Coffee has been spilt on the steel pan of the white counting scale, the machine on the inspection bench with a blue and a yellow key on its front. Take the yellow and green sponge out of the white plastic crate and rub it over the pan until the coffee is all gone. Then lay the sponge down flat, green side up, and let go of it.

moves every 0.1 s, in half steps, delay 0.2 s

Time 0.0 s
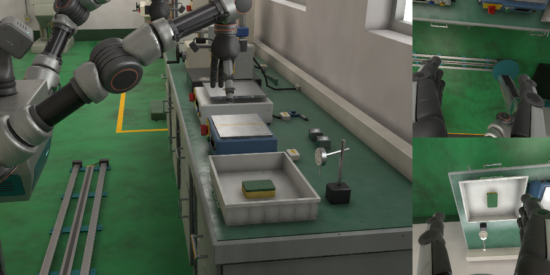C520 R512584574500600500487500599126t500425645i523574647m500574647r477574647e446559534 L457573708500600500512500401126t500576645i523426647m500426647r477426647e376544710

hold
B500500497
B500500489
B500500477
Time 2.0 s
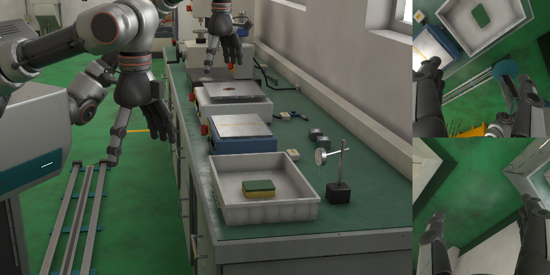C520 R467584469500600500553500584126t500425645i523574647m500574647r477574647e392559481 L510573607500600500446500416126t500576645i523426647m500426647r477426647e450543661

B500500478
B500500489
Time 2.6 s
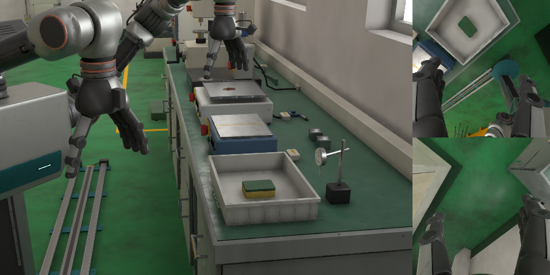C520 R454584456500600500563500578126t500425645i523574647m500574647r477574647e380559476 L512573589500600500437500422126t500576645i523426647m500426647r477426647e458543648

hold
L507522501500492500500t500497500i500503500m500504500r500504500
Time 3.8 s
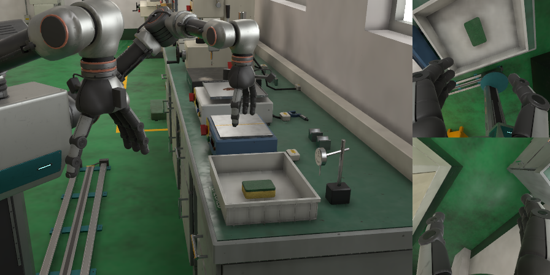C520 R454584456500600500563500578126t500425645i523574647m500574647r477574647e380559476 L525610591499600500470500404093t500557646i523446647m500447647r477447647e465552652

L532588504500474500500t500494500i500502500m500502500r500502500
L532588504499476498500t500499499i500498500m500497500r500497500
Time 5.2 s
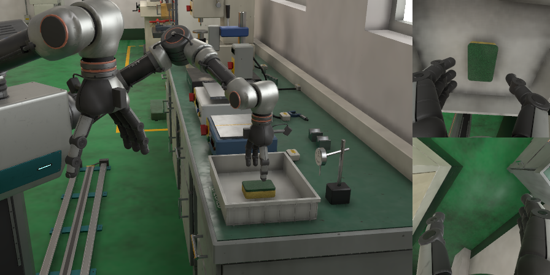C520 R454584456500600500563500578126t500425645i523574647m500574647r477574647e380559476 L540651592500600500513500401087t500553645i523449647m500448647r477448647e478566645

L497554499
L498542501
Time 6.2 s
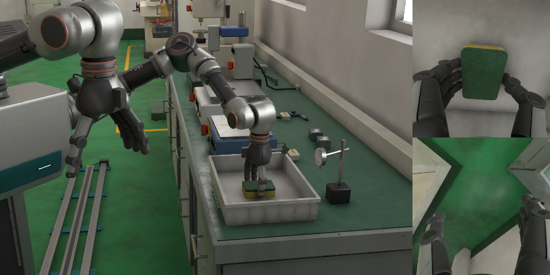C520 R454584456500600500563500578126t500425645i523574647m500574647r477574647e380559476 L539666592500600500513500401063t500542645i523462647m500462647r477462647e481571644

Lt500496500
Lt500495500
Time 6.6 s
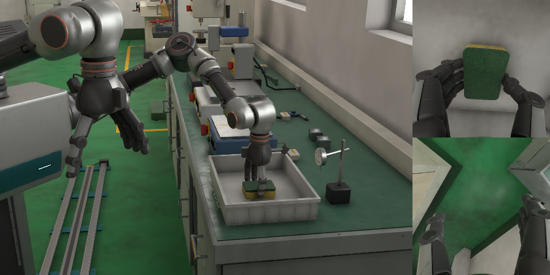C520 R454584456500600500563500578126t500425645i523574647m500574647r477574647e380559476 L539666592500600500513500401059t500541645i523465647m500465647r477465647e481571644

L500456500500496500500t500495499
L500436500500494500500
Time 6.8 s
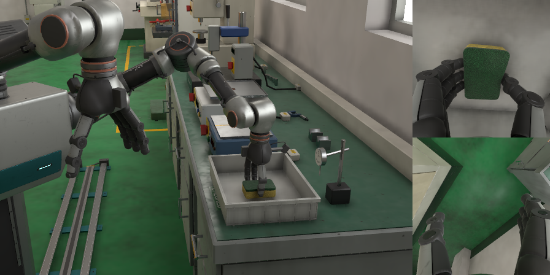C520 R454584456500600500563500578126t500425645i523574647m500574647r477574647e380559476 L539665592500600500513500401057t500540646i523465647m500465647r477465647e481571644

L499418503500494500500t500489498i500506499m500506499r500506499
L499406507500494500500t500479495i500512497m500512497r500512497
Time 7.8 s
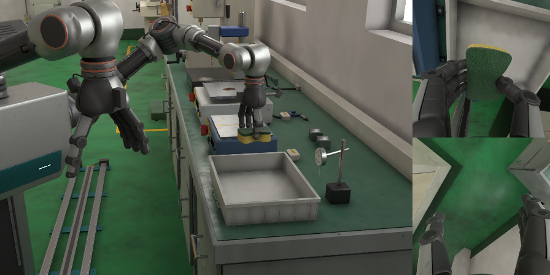C520 R454584456500600500563500578126t500425645i523574647m500574647r477574647e380559476 L535627613501600499523499403038t500530644i523474646m500474646r477473646e467560662

L482482596501494502500t500498500i500502500r500502500
L482484596501494502500i500502500
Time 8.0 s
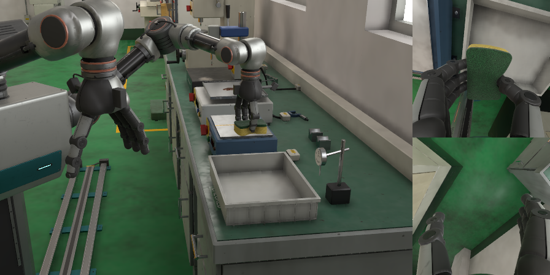C520 R454584456500600500563500578126t500425645i523574647m500574647r477574647e380559476 L533624623500600500525500403041t500532645i523473646m500473646r477472647e463562670

L482488596503494501500m500502500
L483490598502494499500
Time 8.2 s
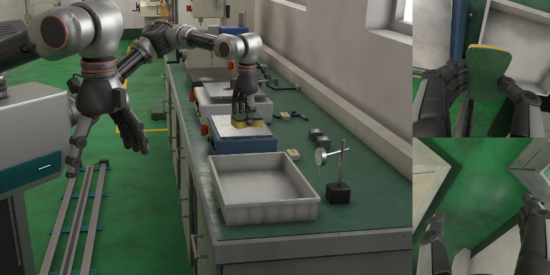C520 R454584456500600500563500578126t500425645i523574647m500574647r477574647e380559476 L531622634500600499528499404043t500534645i523473647m500473647r477472647e459565677

L483492598502496499500t500496499
L483496598503494501500
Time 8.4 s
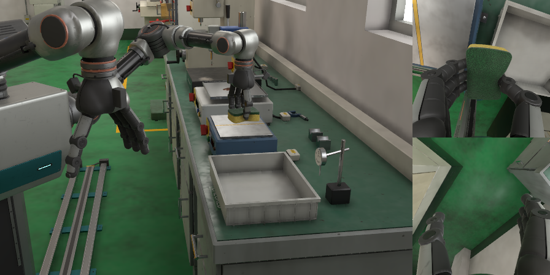C520 R454584456500600500563500578126t500425645i523574647m500574647r477574647e380559476 L529621645500600499530499405044t500534645i523472647m500472647r477472647e455568684

L482498596503494501500
L482500592503494501500
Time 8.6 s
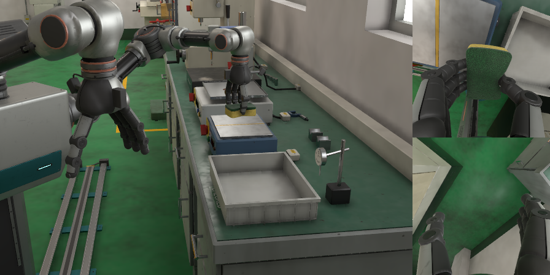C520 R454584456500600500563500578126t500425645i523574647m500574647r477574647e380559476 L527620656500600499531499405045t500535645i523472647m500472647r477472647e450570690

L486500580
L489500561502496499500t500495499
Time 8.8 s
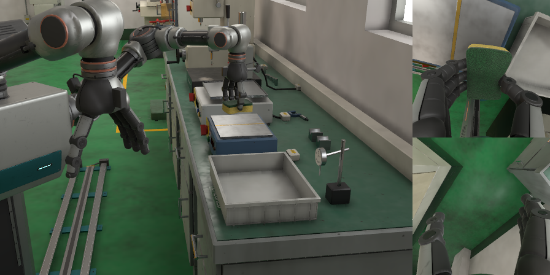C520 R454584456500600500563500578126t500425645i523574647m500574647r477574647e380559476 L525620666500600499534499406046t500535645i523472647m500472647r477472647e446572694

L494500537
L498500516
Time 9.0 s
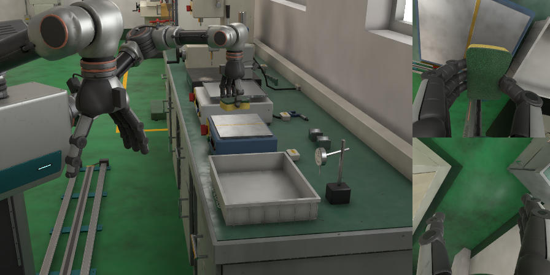C520 R454584456500600500563500578126t500425645i523574647m500574647r477574647e380559476 L524620674500600499535499406046t500535645i523472647m500472647r477472647e442572696

hold
hold
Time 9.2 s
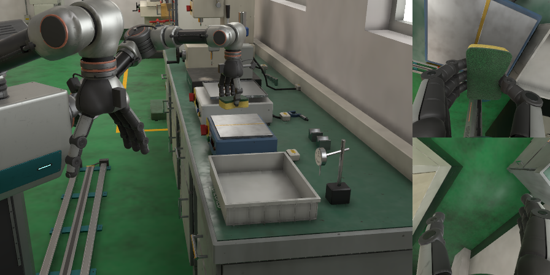C520 R454584456500600500563500578126t500425645i523574647m500574647r477574647e380559476 L523620678500600500536500407046t500536645i523472647m500472647r477472647e440572697

hold
B499501500
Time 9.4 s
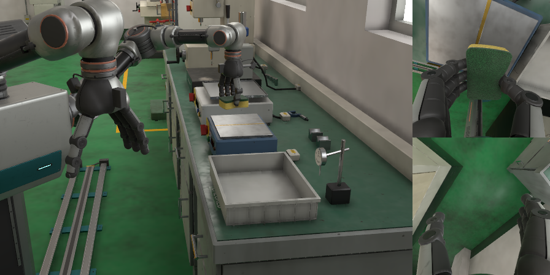C520 R454584456500600500563500578126t500425645i523574647m500574647r477574647e380559476 L523620678500600500536500407046t500536645i523472647m500472647r477472647e440572697

B495505499
B490510497
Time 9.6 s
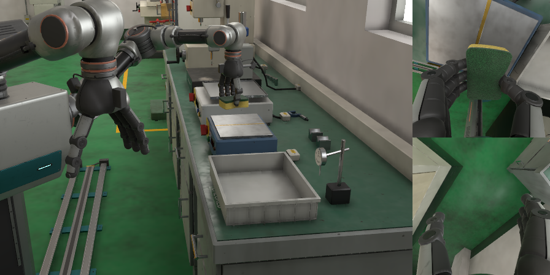C520 R454584456500600500563500578126t500425645i523574647m500574647r477574647e380559476 L523620678500600500536500407046t500536645i523472647m500472647r477472647e440572697

B484515494
B479520493
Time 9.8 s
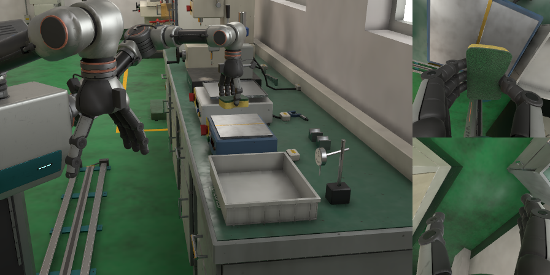C520 R453584457500600500563500578126t500425645i523574647m500574647r477574647e380559477 L523620679500600500536500407046t500536645i523472647m500472647r477472647e440571698

B474524491
B470528490
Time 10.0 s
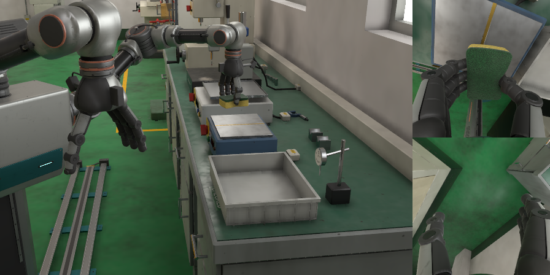C520 R451584462500600500564500577126t500425645i523574647m500574647r477574647e378559481 L523620682500600500535500406046t500536645i523472647m500472647r477472647e440571702

B466532488
B461535487
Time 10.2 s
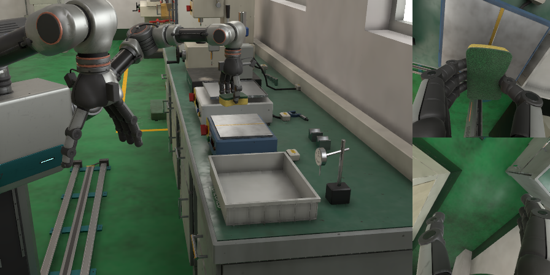C520 R448584469500600500565500576126t500425645i523574647m500574647r477574647e376559489 L523620688500600500533500406046t500536645i523472647m500472647r477472647e440571708

L499500503 B457538486
B453540485
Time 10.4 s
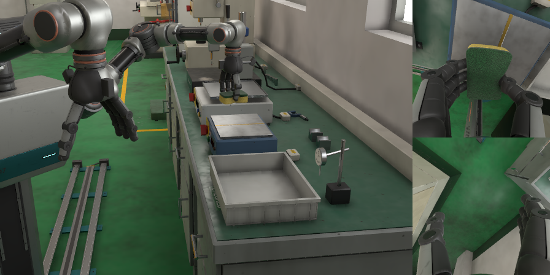C520 R445584477500600500566500575126t500425645i523574647m500574647r477574647e373559498 L524620695500600500532500405046t500536645i523472647m500472647r477472647e441571717

B451542484
B449543483
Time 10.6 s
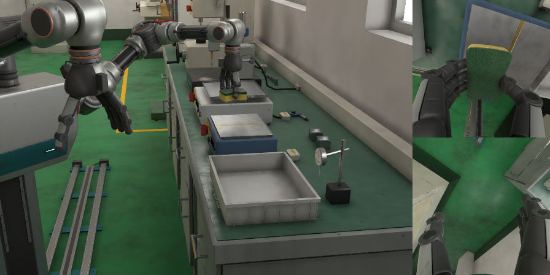C520 R441584485500600500567500574126t500425645i523574647m500574647r477574647e369559510 L524620702500600500530500405046t500536645i523472647m500472647r477472647e442571727

B446543483
B445543483
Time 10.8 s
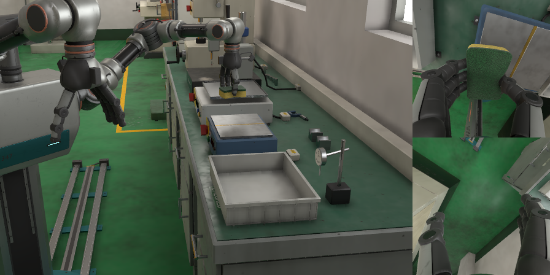C520 R435584500500600500570500572126t500425645i523574647m500574647r477574647e364559524 L524620715500600500527500404046t500536645i523472647m500472647r477472647e443571739

B444543483
B444542483
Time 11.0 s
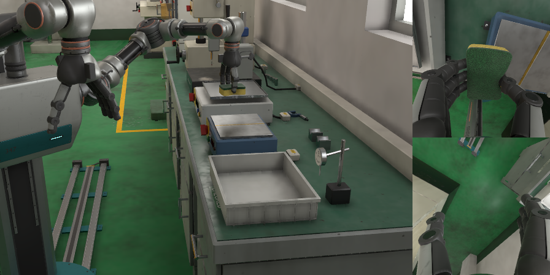C520 R431584510500600500571500570126t500425645i523574647m500574647r477574647e359559538 L524620722500600500525500403046t500536645i523472647m500472647r477472647e444571751

B445540483
B446538483
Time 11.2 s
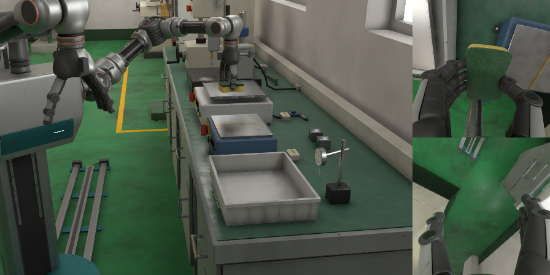C520 R423584527500600500573500568126t500425645i523574647m500574647r477574647e354559553 L524620736500600500522500402046t500536645i523472647m500472647r477472647e444571764

B448536484
B450533486
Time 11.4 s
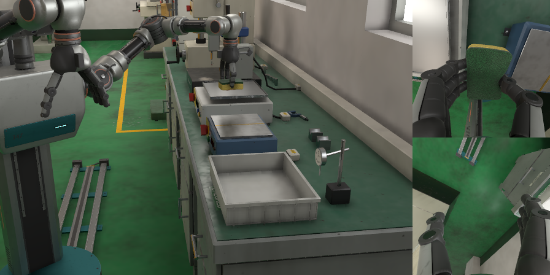C520 R418584540500600500575500566126t500425645i523574647m500574647r477574647e349559568 L524620746500600500519500402046t500536645i523472647m500472647r477472647e445571776

B454529487
B458527487
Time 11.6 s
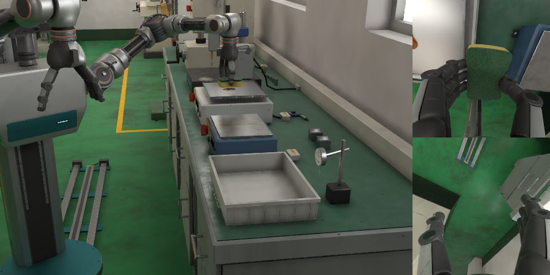C520 R412584551500600500577500564126t500425645i523574647m500574647r477574647e345559582 L523620755500600500517500401046t500536645i523472647m500472647r477472647e446571788

B462524488
B466520490
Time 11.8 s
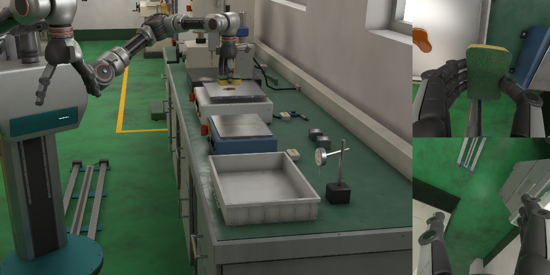C520 R408583562500600500578500563126t500425645i523574647m500574647r477574647e341559594 L523620763500600500515500401046t500536645i523472647m500472647r477472647e446571798

B472516492
B478513494
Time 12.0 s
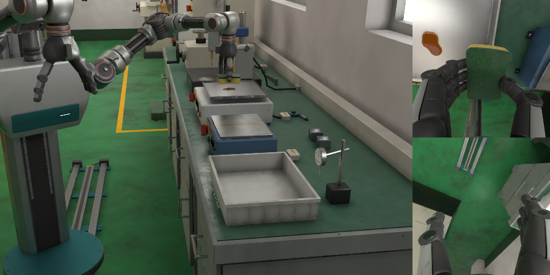C520 R404584570500600500579500561126t500425645i523574647m500574647r477574647e337559604 L523620769500600500513500401046t500536645i523472647m500472647r477472647e446571806

B484510496
B490506497
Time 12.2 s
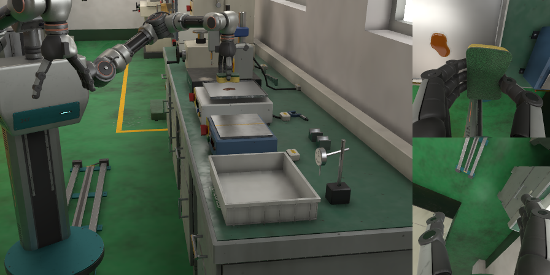C520 R401583576500600500580500560126t500425645i523574647m500574647r477574647e335559612 L522620774500600500512500401046t500536645i523472647m500472647r477472647e446571812

hold
hold
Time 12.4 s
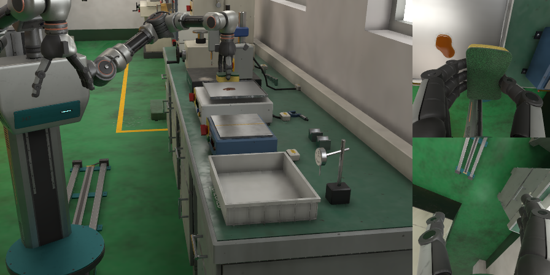C520 R400583579500600500580500560126t500425645i523574647m500574647r477574647e334559616 L522620776500600500511500401046t500536645i523472647m500472647r477472647e447571815

hold
hold
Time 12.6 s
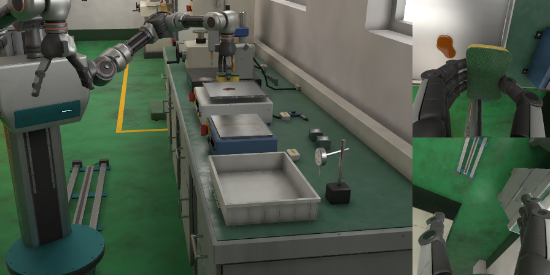C520 R400583580500600500580500560126t500425645i523574647m500574647r477574647e333559617 L522620776500600500511500401046t500536645i523472647m500472647r477472647e447571816

hold
hold
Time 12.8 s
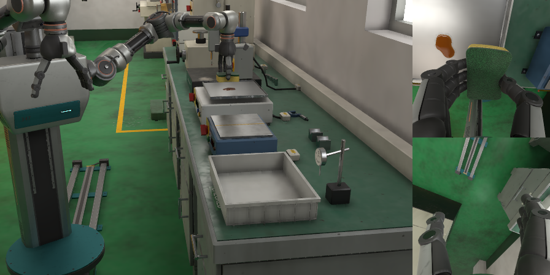C520 R400584579500600500580500560126t500425645i523574647m500574647r477574647e333559617 L522620776500600500511500401046t500536645i523472647m500472647r477472647e447571816

hold
hold
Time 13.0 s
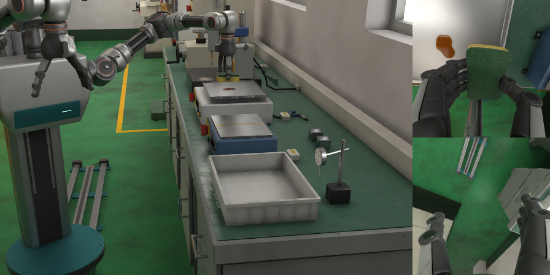C520 R400584579500600500580500560126t500425645i523574647m500574647r477574647e333559617 L522620776500600500511500401046t500536645i523472647m500472647r477472647e447571816

L504500520
L505502543
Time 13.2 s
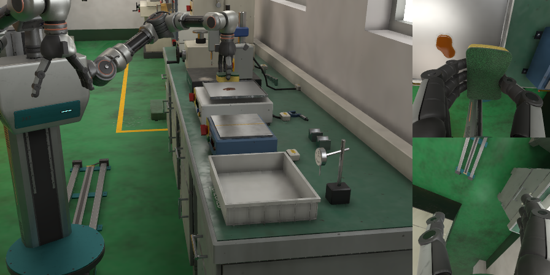C520 R400584579500600500580500560126t500425645i523574647m500574647r477574647e333559617 L522620776500600500511500401046t500536645i523472647m500472647r477472647e447571816

L507502562
L509504574
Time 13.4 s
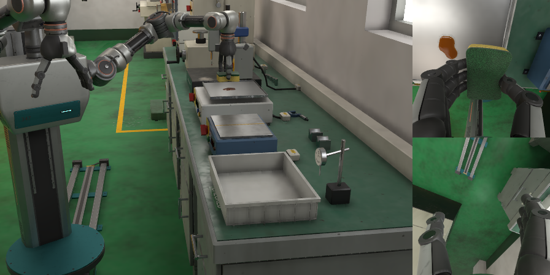C520 R400584579500600500580500560126t500425645i523574647m500574647r477574647e333559617 L523620779500600500511500401046t500536645i523472647m500472647r477472647e446572816

L512510580
L510520576
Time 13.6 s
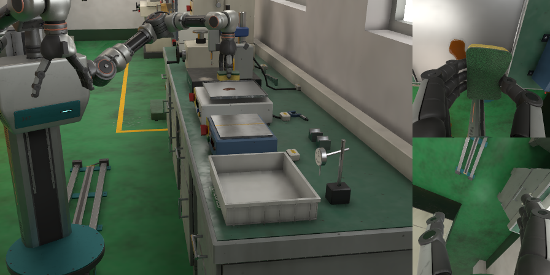C520 R400584579500600500580500560126t500425645i523574647m500574647r477574647e333559617 L524620787500600500511500401046t500536645i523472647m500472647r477472647e445572818

L507536553
L505550528
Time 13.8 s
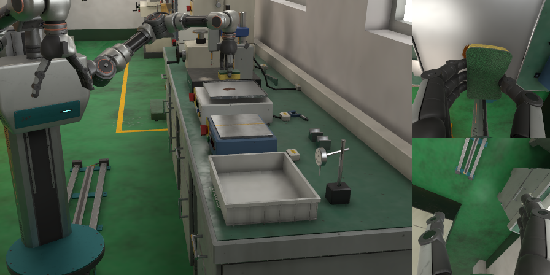C520 R400584579500600500580500560126t500425645i523574647m500574647r477574647e333559617 L525622795500600500511500401046t500536645i523472647m500472647r477472647e443573820

L503564512
L501568502
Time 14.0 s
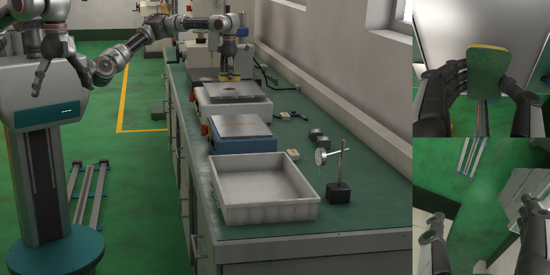C520 R400584579500600500580500560126t500425645i523574647m500574647r477574647e333559617 L525626800500600500511500401046t500536645i523472647m500472647r477472647e442574821

L499542498
L498512501
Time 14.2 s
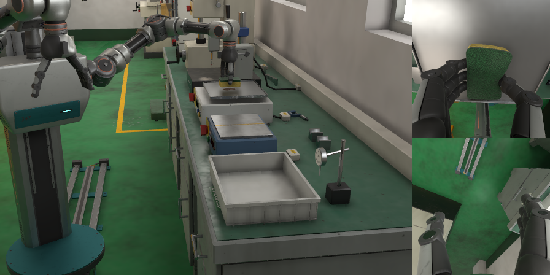C520 R400584579500600500580500560126t500425645i523574647m500574647r477574647e333559617 L526634801500600500511500401046t500536645i523472647m500472647r477472647e442576822

L498502501t500495500i500502500
hold
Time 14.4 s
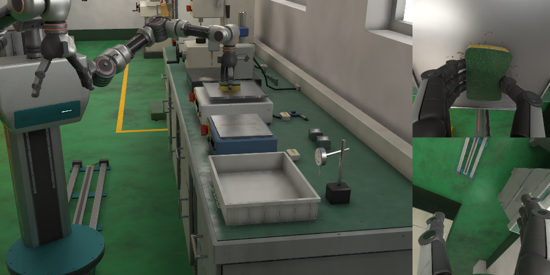C520 R400584579500600500580500560126t500425645i523574647m500574647r477574647e333559617 L526637801500600500511500401046t500536645i523472647m500472647r477472647e442577823

hold
hold
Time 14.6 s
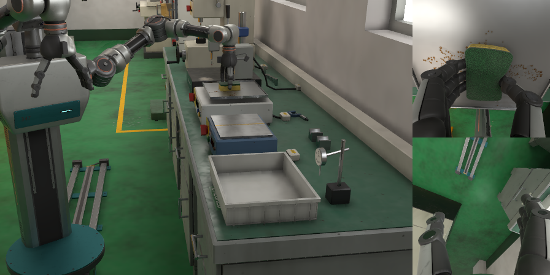C520 R400584579500600500580500560126t500425645i523574647m500574647r477574647e333559617 L525637801501600500511500401046t500536645i523472647m500472647r477472647e442577823

hold
hold
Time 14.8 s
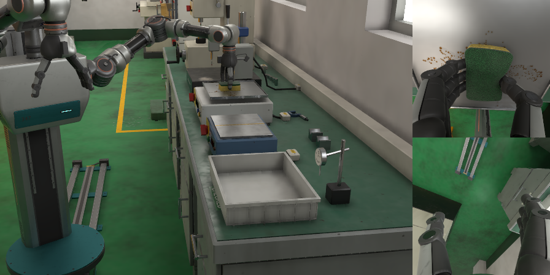C520 R400584579500600500580500560126t500425645i523574647m500574647r477574647e333559617 L526637801501600500511500401047t500536646i523472647m500472647r477472647e442577823

hold
hold
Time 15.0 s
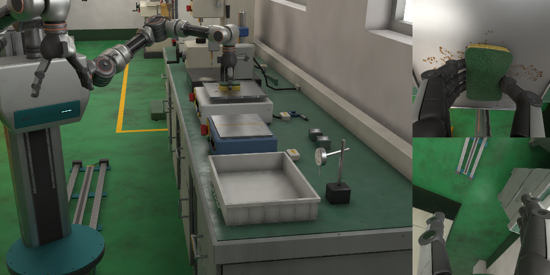C520 R400584579500600500580500560126t500425645i523574647m500574647r477574647e333559617 L525637801501600500511500401047t500536646i523472647m500472647r477472647e442577823

hold
L510502478
